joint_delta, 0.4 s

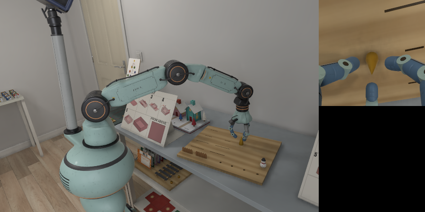R joints 33 64 50 3 61 -91, 562 -370 67, 0 -1 -100, 54 84 0, 39, tips 0 -27 147, 24 14 146, -24 14 147. Torso joints 306. Base. Camera -400 -899 701, 59 72 -38, 74 -66 -10

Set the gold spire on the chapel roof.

R498531489500479501486t500508500i494497500m506496500 B500500500
